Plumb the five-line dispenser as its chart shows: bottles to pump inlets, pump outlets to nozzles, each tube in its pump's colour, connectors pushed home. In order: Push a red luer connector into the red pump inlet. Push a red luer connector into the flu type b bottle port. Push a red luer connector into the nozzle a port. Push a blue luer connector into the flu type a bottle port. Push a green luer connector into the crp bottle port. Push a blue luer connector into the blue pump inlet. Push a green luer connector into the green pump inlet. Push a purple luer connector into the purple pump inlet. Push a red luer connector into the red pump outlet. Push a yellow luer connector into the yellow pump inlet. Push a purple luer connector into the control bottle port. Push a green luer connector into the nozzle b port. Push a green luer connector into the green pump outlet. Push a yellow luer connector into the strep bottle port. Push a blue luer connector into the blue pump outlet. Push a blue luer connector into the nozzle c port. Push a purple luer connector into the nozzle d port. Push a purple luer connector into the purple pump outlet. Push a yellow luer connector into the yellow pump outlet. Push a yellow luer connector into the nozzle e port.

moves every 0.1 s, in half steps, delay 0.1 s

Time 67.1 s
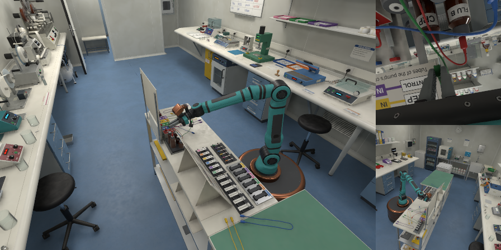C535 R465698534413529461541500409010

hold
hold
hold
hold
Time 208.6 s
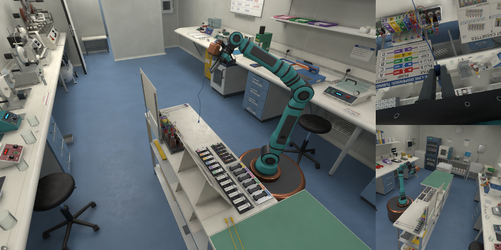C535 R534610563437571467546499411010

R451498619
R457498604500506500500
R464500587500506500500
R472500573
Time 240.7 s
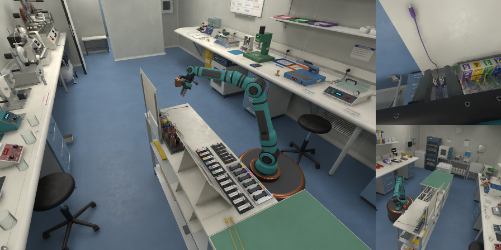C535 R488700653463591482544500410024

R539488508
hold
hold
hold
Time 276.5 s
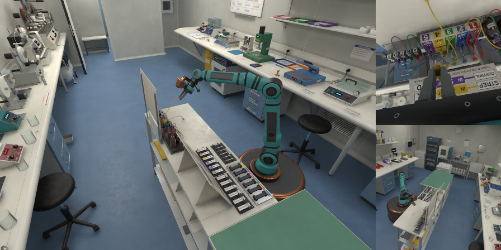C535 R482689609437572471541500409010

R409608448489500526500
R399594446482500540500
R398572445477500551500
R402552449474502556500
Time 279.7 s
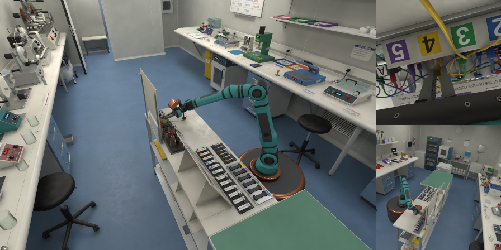C535 R452721594413529461541500409010

R503516499
R503520499
R503524499
R503524499
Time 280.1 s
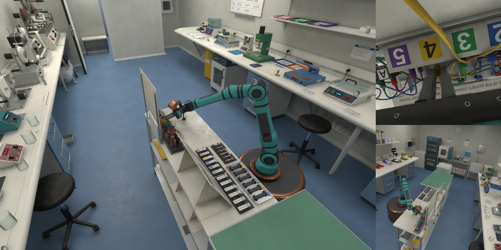C535 R452723594412528461541500409010

R503518499
R503504499
R503496499
R503494499
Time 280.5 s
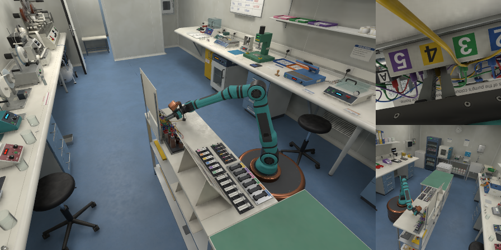C535 R452724594412527461541500409010

hold
hold
hold
hold
R503494499500500500510
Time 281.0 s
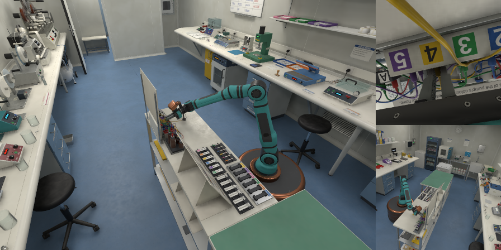C535 R452724594413529461541500409010

hold
hold
hold
R504496500
R521486507
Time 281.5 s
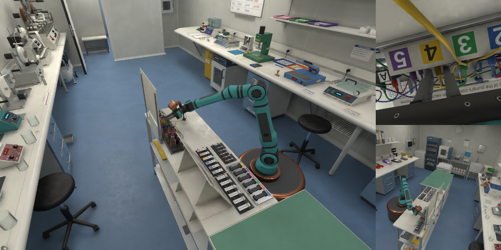C535 R452724594413529461541500409020

R541472516
R568454528504500491500
R589444536509500480500
R602440541516500463500
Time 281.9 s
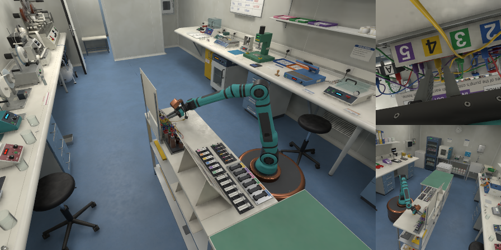C535 R458720597413531461541500409020

R607442544522500451500
R608444547526500442500
R612444549530500434504
R615444552532502431500
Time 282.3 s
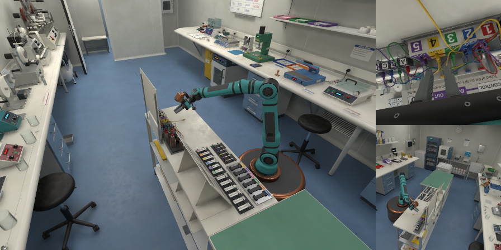C535 R474712603424555465542499409020

R616444553534502430500
R615444553534502432500
R609448550532502433500
R593454542526502442500
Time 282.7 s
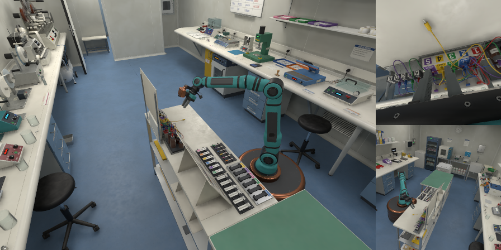C535 R492704611449583477541500409024

R575462534521502454500
R550474520514500469500
hold
R513492501
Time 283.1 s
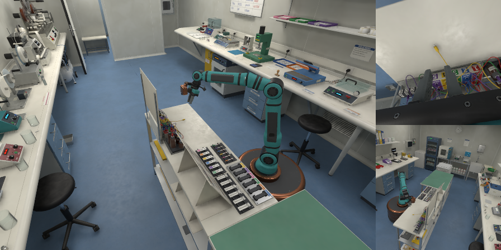C535 R503698616469594487541500409024

hold
hold
R492518494505494489500
R480540491511488476500
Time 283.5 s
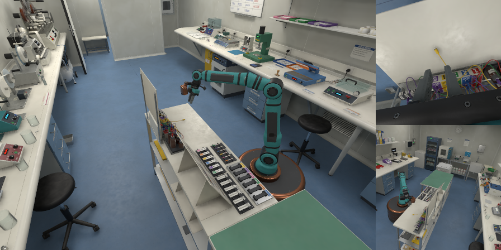C535 R503698616472595487541500409024

R463570485520480461500
R452590484528474449500
R446600482535470444500
R449600481537468445500
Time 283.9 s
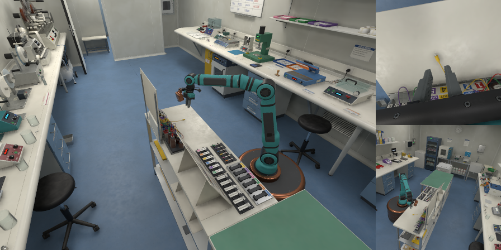C535 R498709615492600496550500414024

R457586483534472453500
R467564488526478465500
R480538493517488477500
R491518495509494489500
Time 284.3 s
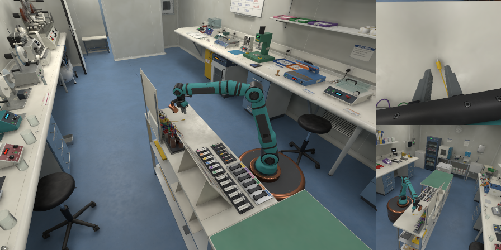C535 R491722612516598513562500422024

hold
hold
hold
hold
hold
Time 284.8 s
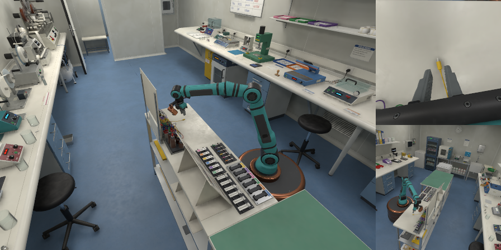C535 R490724612519597516564500423024

R503520500497500503500
R501546498494498508500
R500568500491498511500
R500574500490498512500
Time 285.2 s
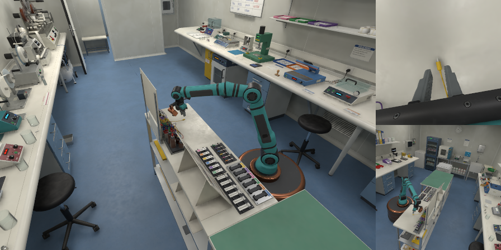C535 R490728612517597514564500423024

R500564500491498511500
R503548500492498509500
R501528498
hold
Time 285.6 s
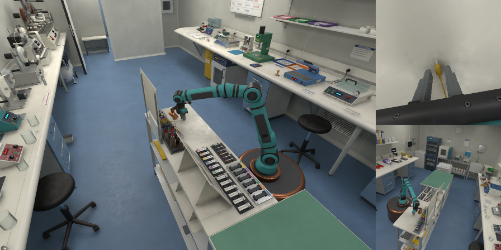C535 R489738612512599510565500424024

hold
hold
hold
R503496500500500500476
hold
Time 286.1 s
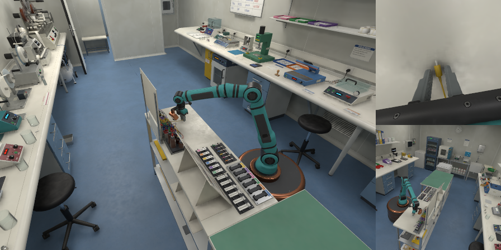C535 R489739612511599509565500424024

hold
hold
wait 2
R501478498
R501456498
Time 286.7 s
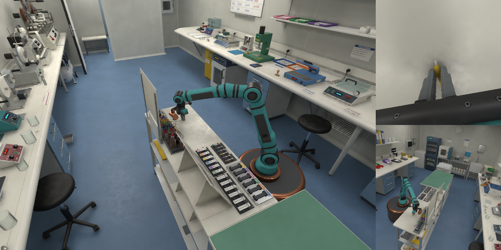C535 R489739612511599509565500424011

R501420496499502504500
R500392494496502507500
R496368489490506515500
R492356485485508518500
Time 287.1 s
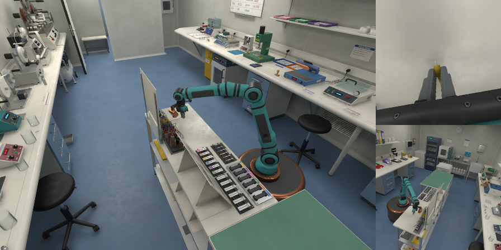C535 R489730612510599509565500424011

R487350481480510525500
R486348479479510526500
R485348478478510528500
R486348479477510530500
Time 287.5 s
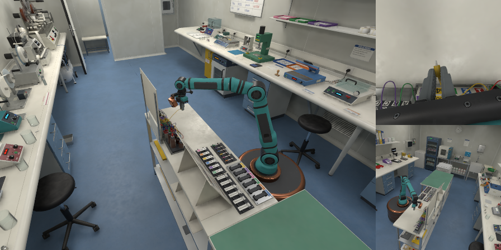C535 R487708610499600499561500421011

R484348478477512530500
R485348477478512531500
R486346475480512532500
R486346478480512533500
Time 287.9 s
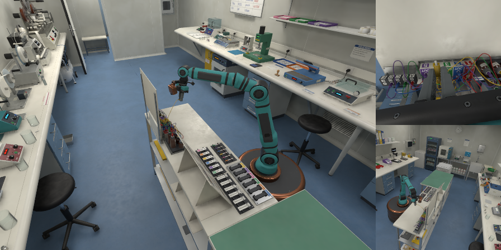C535 R484685606483598488556500417011

R485346479481510533500
R485348479480510532500
R484348476480510532500
R484348476481512533500
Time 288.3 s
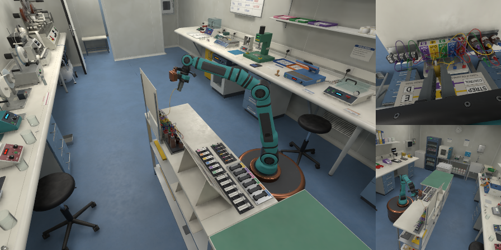C535 R482662603466592480551500414011

R483348481483512534500
R480348487483512534500
R473352504484512535500
R464364527484510532500
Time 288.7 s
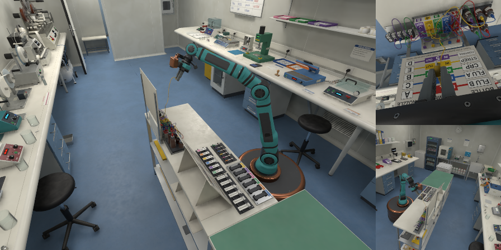C535 R479639600450582474546500411011

R454398562488508525500
R445442593491506518500
R443500610
R444548611
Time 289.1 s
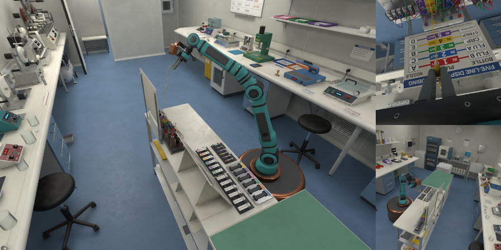C535 R473621607437572472541500409011

R452588597
R461612579500500500500
R468628562501500498500
R471636551
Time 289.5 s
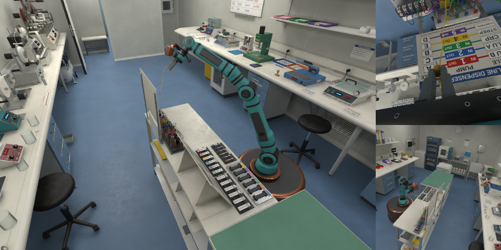C535 R464631623436571471541500409011

R474640543503500497500
R476642540
R479642537503500497500
R479642537
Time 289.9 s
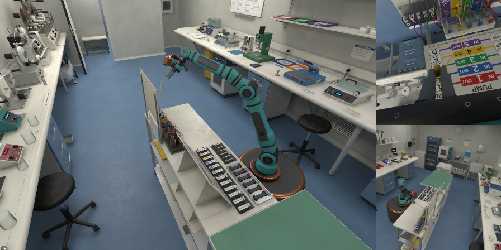C535 R459653630437572471541500409011

R479642537502500496500
R477642536
R475642537
R471640535500502500500
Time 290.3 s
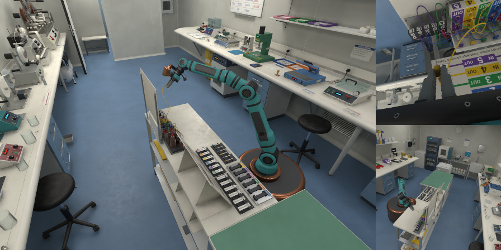C535 R455675636438573472541500409011

R457636533497502507500
R440628530492500518500
R415608524485500533500
R393588518480500546500
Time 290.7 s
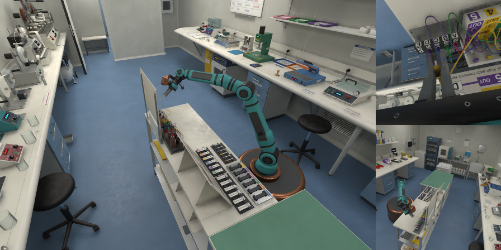C535 R449697641436571471541500409011

R377562510477502556500
R375542505475502559500
R390524501478502554500
R415510499480502544500
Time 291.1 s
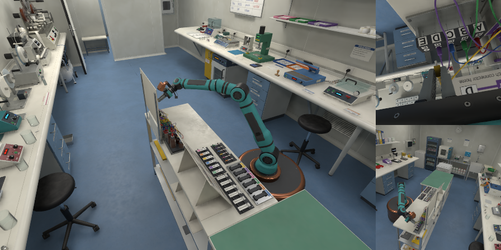C535 R431709644421549464541500409011

R448502499487502529500
R474496499
R492494499
hold
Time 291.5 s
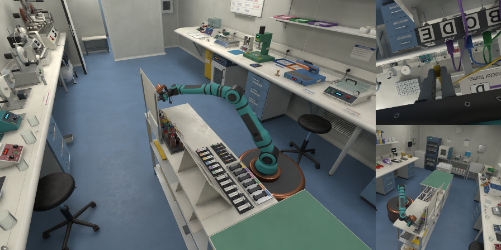C535 R420711644413530461541500409011

hold
hold
R504504500
R508514501499500502500
R511522500
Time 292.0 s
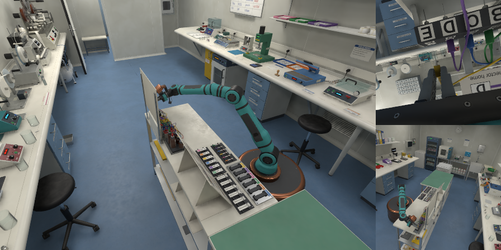C535 R420711644413529461540500409011

R513528501
R509524500
R506520501
hold
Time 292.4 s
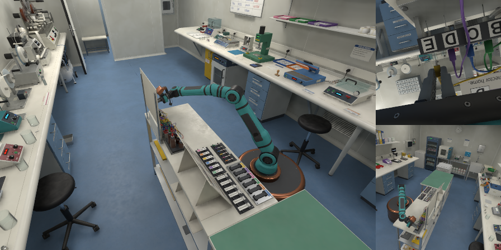C535 R421716644412528461540500409011

hold
hold
hold
R503502499
R504508500
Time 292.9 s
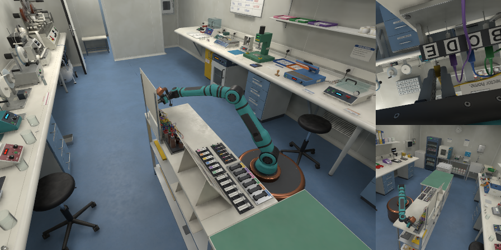C535 R421717644412528461540500409011

R504516500
R504518500
R503522499
R503524499
